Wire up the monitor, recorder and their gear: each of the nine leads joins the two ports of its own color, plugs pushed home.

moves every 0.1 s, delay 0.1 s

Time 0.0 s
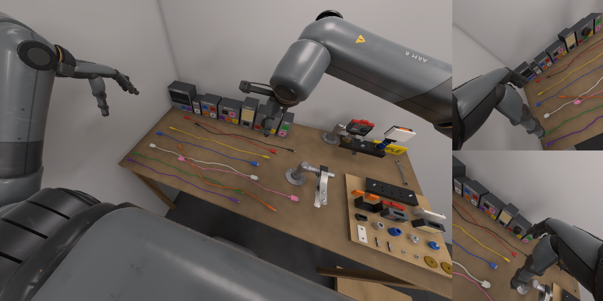C553 R534581341499600501535499594096t517487622i529606624m506607625r482607621e604541274 L415573352501600501465501406096t517513622i529394623m506393625r482393621e385586268 E520554

hold
Lm500502500
Lm500519499r501511502
Lm500544486r504542495
Li500501500m500556464r505563468
Lm500543457r504553450
Lm500519468r501525456
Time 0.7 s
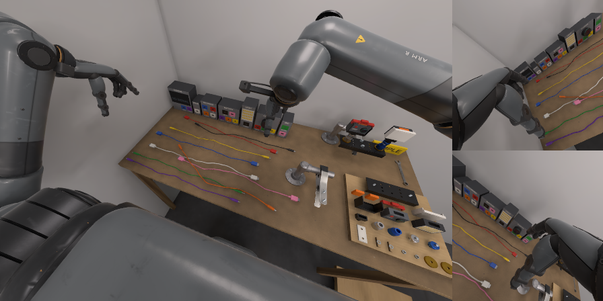C553 R534581341499600501535499594096t517487622i529606624m506607625r482607621e604541274 L415573352501600501465501406076t517513622i529395624m506446601r487448605e385586268 E520554

Lm500505486r500505477
Lm500502494r500501493
Lm500500495r500500495
Rm500498500 Lr500499496
Rm500481499r501490501
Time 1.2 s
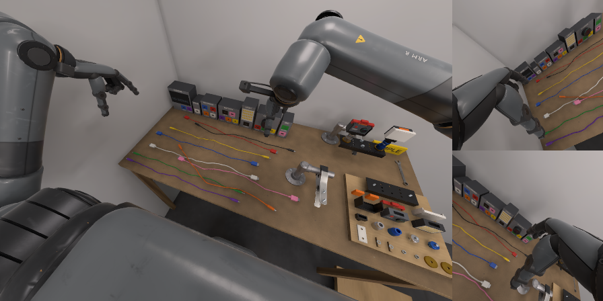C553 R534581341499600501535499594096t517487622i529606624m506607625r482607621e604541274 L415573352501600501465501406071t517513622i529395624m506456576r487461569e385586268 E520554

Rm500456486r504458495
Ri500499500m500444464r505437468
Rm500457457r504448448
Rm500481468r501475453
Rm500495486
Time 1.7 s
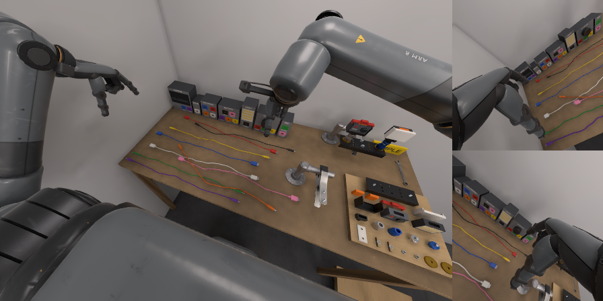C553 R534581341499600501535499594072t517487622i529605624m506546587r487541582e604541274 L415573352501600501465501406071t517513622i529395624m506456575r487460567e386586268 E520554

Rm500498494r500500492
Rt504500500i500498501m500497496r500498498
Rt509515502i499491502m500491498r501493500
Rt507526503i498481504
Rt503526504
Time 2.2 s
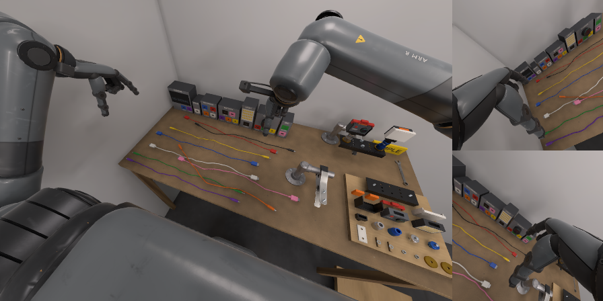C553 R534581341499600501535499594060t522493623i528599625m506538577r487536568e604541274 L415573352501600501465501406071t517513622i529395624m506456575r487460567e385586268 E520554

Rt499510503i498486501
Rt499503500
Rt501511497i500495499
Ri500495499
Ri499494498
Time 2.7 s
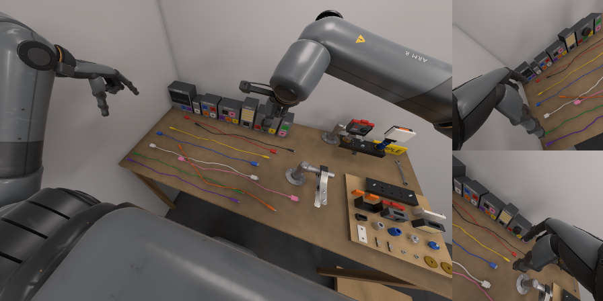C553 R534581341499600501535499594024t524517626i527581627m506535577r488533568e604541274 L415573352501600501465501406071t517513622i529395624m506456575r487460567e385586268 E520554

Rt500504499i499494498
hold
hold
L505504500500501500500t500497501i499508501
L512511500500502500500t500492502i499514502
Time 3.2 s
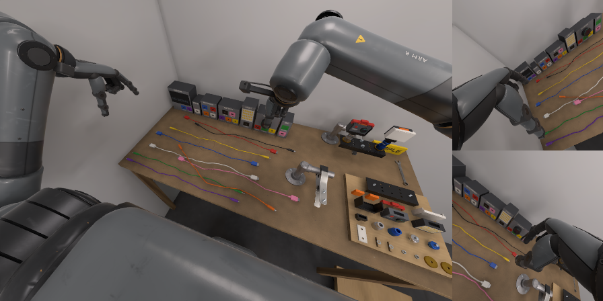C553 R534581341499600501535499594014t525524624i526574625m506535577r488533568e604541274 L415574352501600501465501406071t517513622i529395624m506456575r487460567e386586268 E520554

L522520500500504499500t500488502i499516498
L531528500501506499500t500490501i499513493
L537535500501507499500t500490498i499512487
L539538500501507499500t500490493i499511487
L539540501501508499500t500489487i499510491
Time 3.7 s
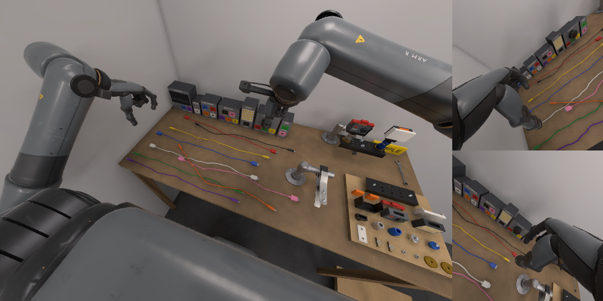C553 R534581341500600501535499594014t525524624i526574625m506535577r488533568e604541274 L431588352502600501456502410043t517498623i527419615m506456575r487460567e388590265 E520554

L537541501501508499500t500489486i499510496
L536542501501508498500t500490490i499506499
L535543500501508498500t500489495i499505500
L534544500501508499500t500490498i500505500
L532543501501507499500t500496499
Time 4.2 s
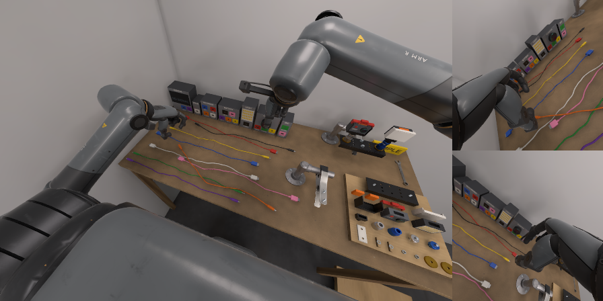C553 R534581341500600501535499594014t525524624i526574625m506535577r488533568e604541274 L452611353504600502443504418020t517480608i526431609m506456575r487460567e391596262 E520554

L527536501501506499500t500499500
L520528501501505499500t500499500
L512516500t500497500
L505507500500501499500t500498500
Lt501496499i500504498m500500499r500500499
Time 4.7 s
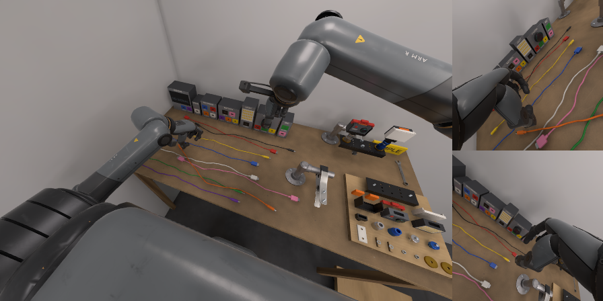C553 R534581341500600501535499594014t525524624i526574625m506535577r488533568e604541274 L463626353506600503436506424013t517475608i526434609m506456575r487460567e395600263 E520554

Lt500498500i500499500m500501500r500500499
Li500499500r500501500
Li500498501m500500501r500500501
B499500500
B490500500
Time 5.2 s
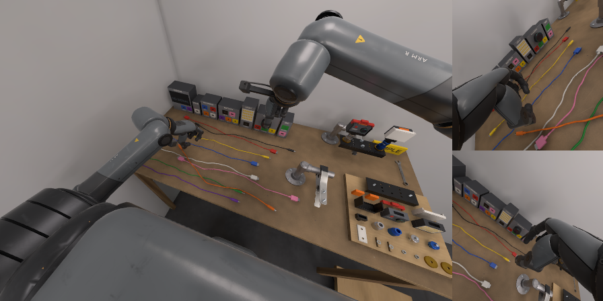C553 R534581341499600501535500594014t525524624i526574625m506535577r488533568e604541274 L463627353506600503436506424011t517473608i526434609m506456575r487460567e395600263 E520554

B476500500
B462500500
B454500500
B454500500
B464500500
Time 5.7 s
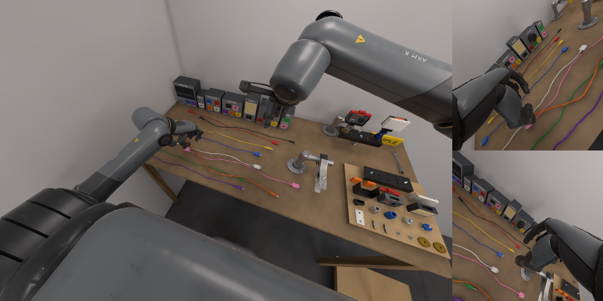C553 R534581341499600501535499594014t525524624i526574625m506535577r488533568e606541277 L463626353506600503436506424011t517473608i526434609m506456575r487460567e396600266 E520554

B480500500
B493500503
B496500512
B491500526
B485499540
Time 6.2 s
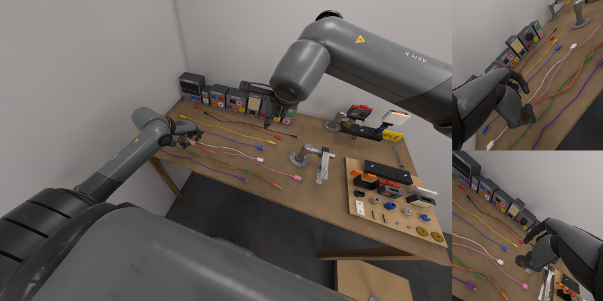C553 R534581340499600500535500594014t524524624i526574625m506535577r488533568e604540271 L463627352506600502436505424011t517473608i526434609m506456575r487460567e394600262 E520554

R495496494 L495497494 B480499552
B476499561
R499500500 L499500500 B473498567
B471498572
B470498574
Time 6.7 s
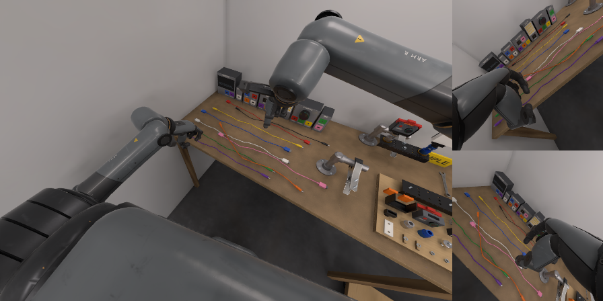C553 R534581341499600501535500594014t524524624i526574625m506535577r488533568e606541272 L463627353506600502436506424011t517473608i526434609m506456575r487460567e396600267 E520554

B471498572
B472498571
R500500500 B474498565
B476498557
B480499547
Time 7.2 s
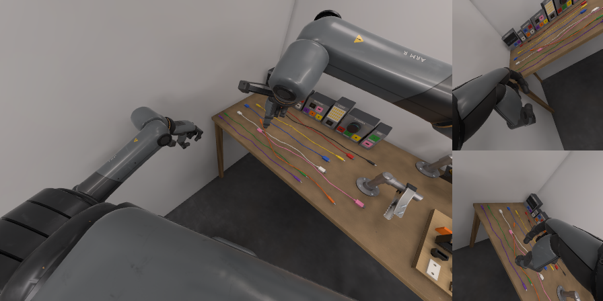C553 R533581341500600501535499594014t524524624i526574625m506535577r488533568e606541273 L463626353506600503436506424011t517473608i526434609m506456575r487460567e397600266 E520554

R502500500 B485499536
L502500501 B490499525
B496499512
R503501501 L503501502 B503499499
B513499491
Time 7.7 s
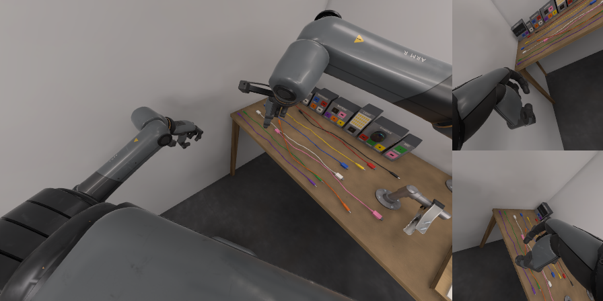C553 R534581341500600501535499594014t524524624i526574625m506535577r488533568e605541274 L463626353506600503436506424011t517473608i526434609m506456575r487460567e395600263 E520554

B525499484
L501501502 B536499478
R502502504 B546499473
L502501503 B553498467
B559498462
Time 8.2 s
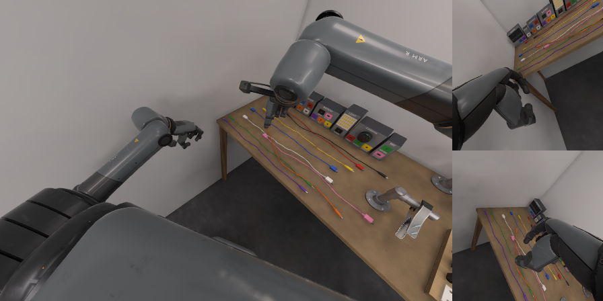C553 R534581341500600501535499594014t524524624i526574625m506535577r488533568e603541272 L463626353506600503436506424011t517473608i526434609m506456575r487460567e394600259 E520554

B563498459
B564497459
R501500500 B564497457
B561497460
B557498464
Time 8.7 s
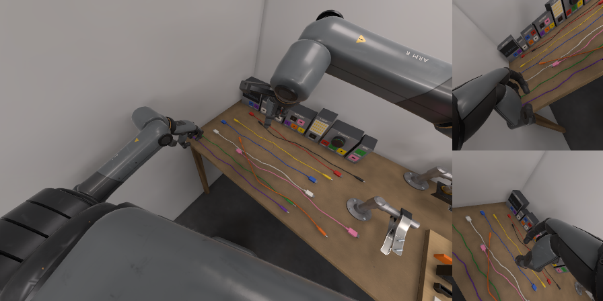C553 R534581340499600501535500594014t524524624i526574625m506535577r488533568e603540271 L463626353506600502436506424011t517473608i526434609m506456575r487460567e393600258 E520554

B549498468
B540499473
B531499480
B520499487
R498499498 L498499498 B508499495
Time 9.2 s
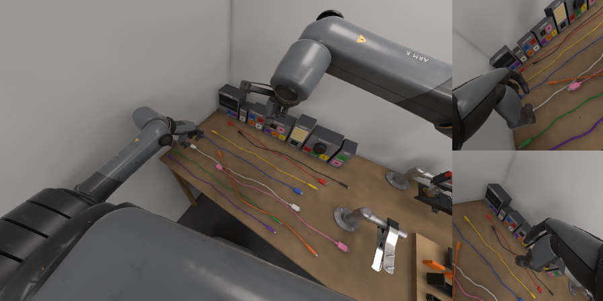C553 R534581340499600500535500594014t524524624i526574625m506535577r488533568e603540272 L463627353506600502436506424011t517473608i526434609m506456575r487460567e394600261 E520554

hold
R497498496
L499499498
hold
R502501502
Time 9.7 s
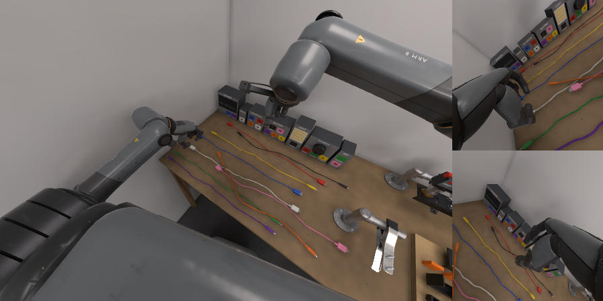C553 R534581341500600501535499594014t524524624i526574625m506535577r488533568e605541274 L463626353506600503436506424011t517473608i526434609m506456575r487460567e395600263 E520554

hold
hold
hold
hold
B500500500 E499500
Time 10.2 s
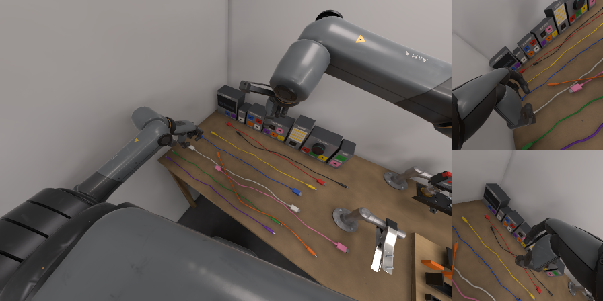C553 R534581341500600501535499594014t524524624i526574625m506535577r488533568e605541274 L463626353506600503436506424011t517473608i526434609m506456575r487460567e395600263 E520554

E484503
E457509
E432515
E424516
E440513
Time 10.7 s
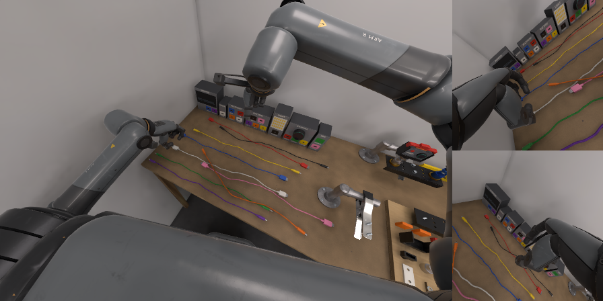C555 R513580346499600501517499599014t524524624i526574625m506535577r488533568e595540293 L441626345506600504451506413011t517473608i526434609m506456575r487460567e391599243 E509556

hold
hold
hold
hold
hold
hold
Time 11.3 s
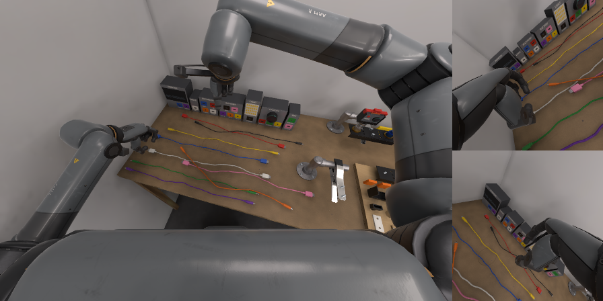C557 R494580347499600501500499600014t524524624i526574625m506535577r488533568e583539309 L423625334505600505466506406011t517473608i526434609m506456575r487460567e390599226 E500558

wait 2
R498503498499500502500
R495508495497501505500
R492513492494501508500
R489517488492501510500
R486520485490502513500
R482521481487504517500
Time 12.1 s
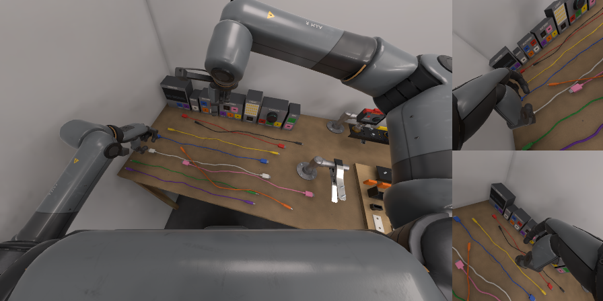C557 R490585343488599493501508600014t524524624i526574625m506535577r488533568e584544309 L423625334505600505466506406011t517473608i526434609m506456575r487460567e390599226 E500558

R480522477485506520500
R479521474482507522500
R477519471479509524500
R477515470477511525500
R477510471474514527500
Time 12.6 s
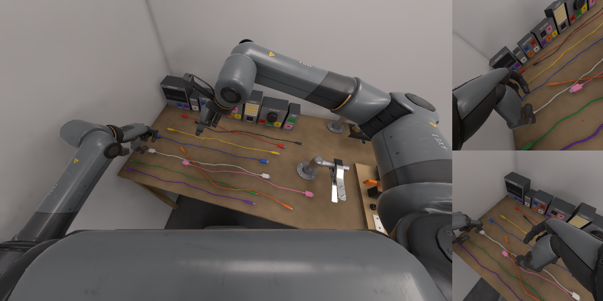C557 R478596330451581468504539592014t524524624i526574625m506535577r488533568e588561305 L423625334505600505466506406011t517473608i526434609m506456575r487460567e390599226 E500558

R479504472471516528500
R482498475469518528500
R485494481467520529500
R490490487464522529500
R497488494462523528500
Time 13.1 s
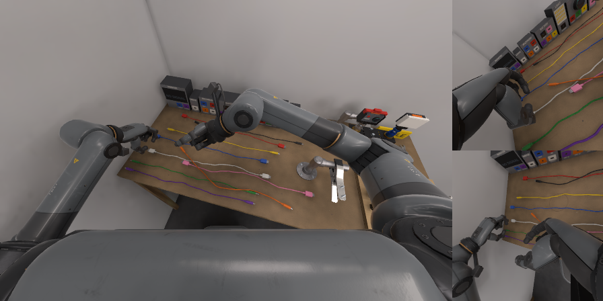C557 R465595316410521462495582556014t524524624i526574625m506535577r488533568e592585292 L423625334505600505466506406011t517473608i526434609m506456575r487460567e390599226 E500558

R503488502461524528500e507534456
R510490509460525528500
R518495514459526527500
R525500518459526526500
R531505520461525525500
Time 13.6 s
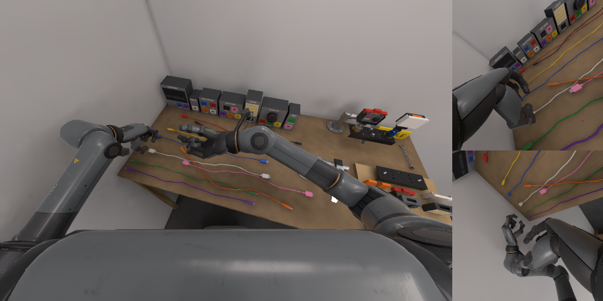C557 R469588320410459517458591497014t524524624i526574625m506535577r488533568e595603267 L423625334505600505466506406011t517473608i526434609m506456575r487460567e391599226 E500558

R536511520462525525500
R539517518464525524500
R542522516466524522500
R543526512468523521500
R542529507472522520500
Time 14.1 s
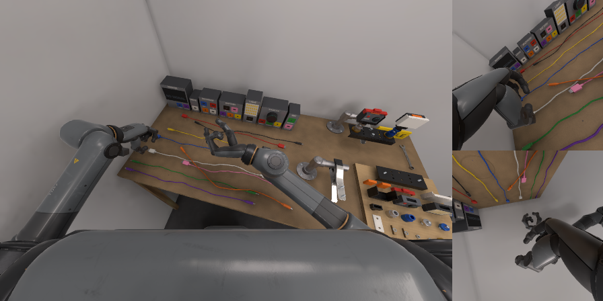C557 R491595333455463582416548475014t524524624i526574625m506535577r488533568e595610239 L423625334505600505466506406011t517473608i526434609m506456575r487460567e391599226 E500558

R540529503475521518500
R538528500477520516500
R534526497480518513500
R529524495484515511500
R524520495488512509500e494497478
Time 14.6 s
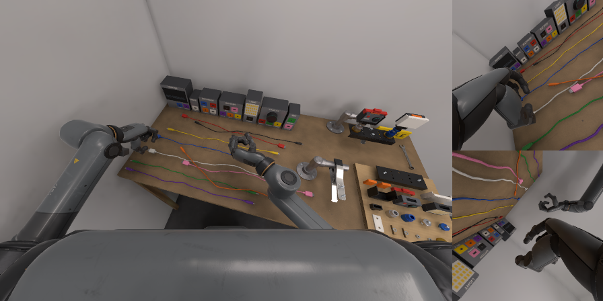C557 R515612335498500600400510498014t524524624i526574625m506535577r488533568e593609218 L423625334505600505466506406011t517473608i526434609m506456575r487460567e391599226 E500558

R518515495490510507500e497496485
R512510496493507505500e499496490
R507506497496504502500
R503503499
R500500500500500500500
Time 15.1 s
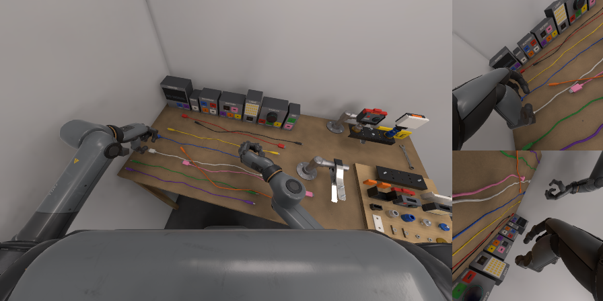C557 R525620332513517598401499514014t524524624i526574625m506535577r488533568e591607210 L423625334505600505466506406011t517473608i526434609m506456575r487460567e391599226 E500558

hold
hold
L503501506500499500500
L508502514500498500500
L514505526500496500500
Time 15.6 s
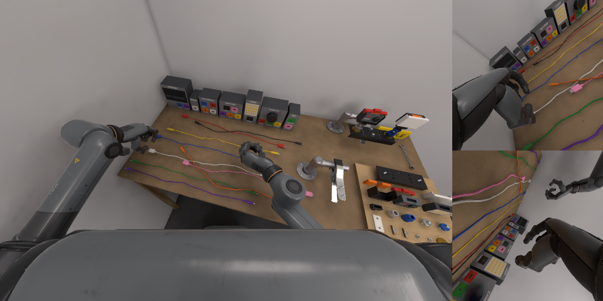C557 R525620332513517598401498514014t524524624i526574625m506535577r488533568e591607210 L424625335505600505467506406011t517473608i526434609m506456575r487460567e391599227 E500558

L519507536500495500500
L523508544500494500500
L525508548501493500500
L526508548501493500500
L526508548501493501500
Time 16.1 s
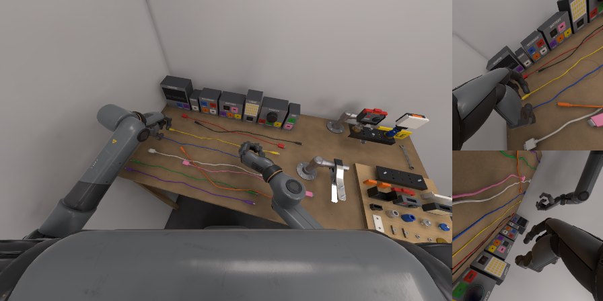C557 R525620332513517598401499514014t524524624i526574625m506535577r488533568e591607210 L435629355505600504476505403011t517473608i526434609m506456575r487460567e396604248 E500558

L526508549501493500500
L526509548501493500500
L526511547501493500500
L524514544501494500500
R500500500 L519522536501495500500
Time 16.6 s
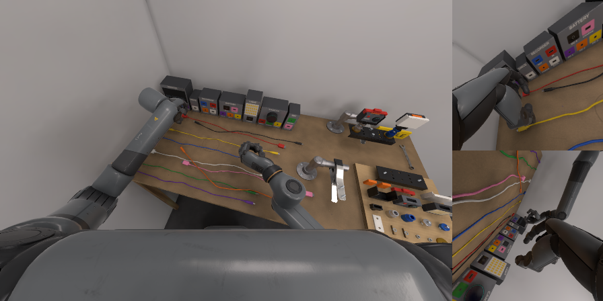C557 R525621332513517598401499514014t524524624i526574625m506535577r488533568e591607210 L450635381504600505488505401011t517473608i526434609m506456575r487460567e411605274 E500558

L513529525502497500500
L507532514502498500500
L502530505
L500520501
L499509500
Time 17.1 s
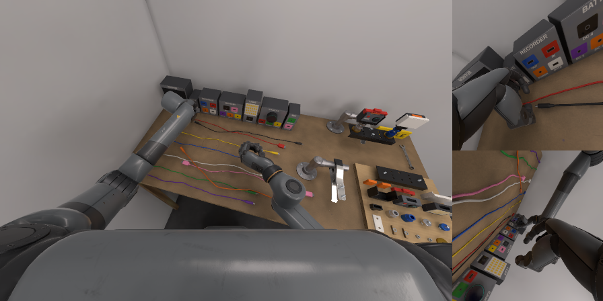C557 R525621332513517598401499514014t524524624i526574625m506535577r488533568e591607210 L456649393503600506493506400011t517473608i526434609m506456575r487460567e422605282 E500558

hold
hold
hold
L504504497500498499500
L507508495500496499500
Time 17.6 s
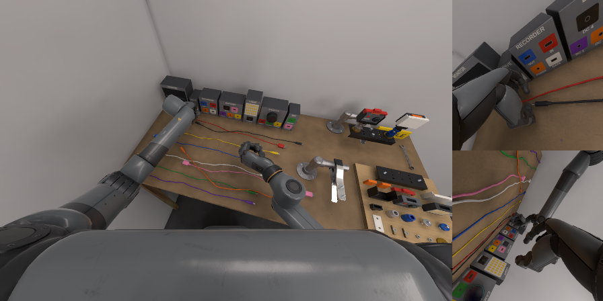C557 R525621332513517598401499514014t524524624i526574625m506535577r488533568e591607210 L456652393503600506493507400011t517473608i526434609m506456575r487460567e423605282 E500558

L507511495500497500500
L505513496499498500500
L502510498
L501507499500499500500
hold
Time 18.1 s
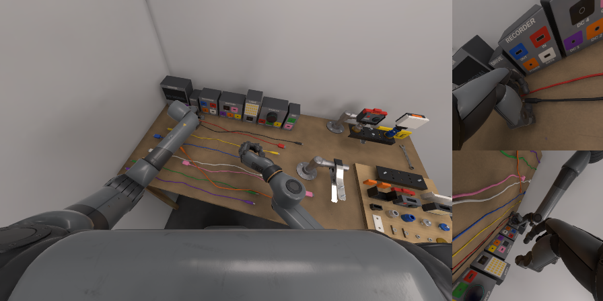C557 R525621332513517598401499514014t524524624i526574625m506535577r488533568e591607210 L459657392504600506498506400011t517473608i526435608m506456575r487460567e425607280 E500558

L500504499
hold
Li500500501
Lt500497500i500502501
L500503499t500495500i500504501
hold
L500503499i500499500
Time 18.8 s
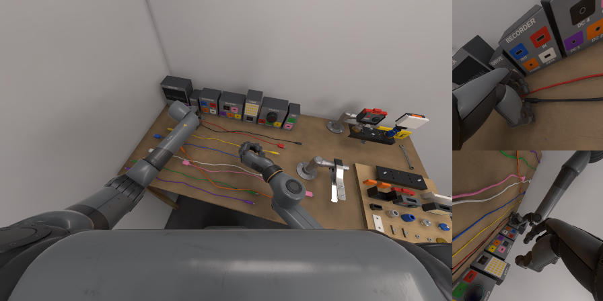C557 R525621332513517598401499514014t524524624i526574625m506535577r488533568e591607210 L459657392504600506498506400007t517470607i526436609m506456575r487460567e426607280 E500558

L500502499i500498500
Lt500499500
Lt500499500
Lt500498500
Lt500497500
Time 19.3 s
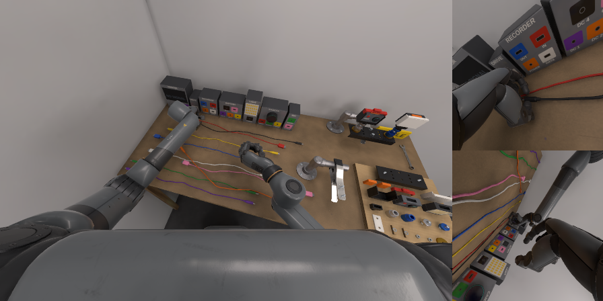C557 R525620332513517598401499514014t524524624i526574625m506535577r488533568e591607210 L459657392504600506498506400005t517467607i526435608m506456575r487460567e426607280 E500558

hold
Lt500498500
Lt500498500
hold
hold
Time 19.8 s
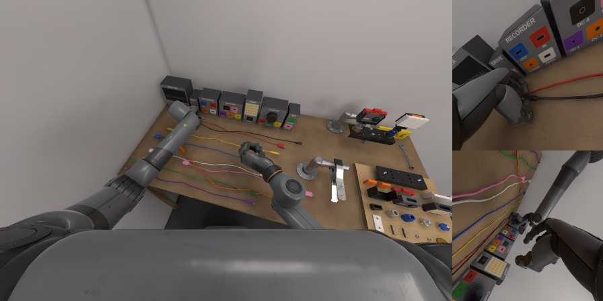C557 R525620332513517598401499514014t524524624i526574625m506535577r488533568e591607210 L459657392504600506498506400002t517464608i526435608m506456575r487460567e426607280 E500558

Lt500498500
hold
Lt500498500
Lt500498500
Lt500498500
Lt500498500
Lt500498500
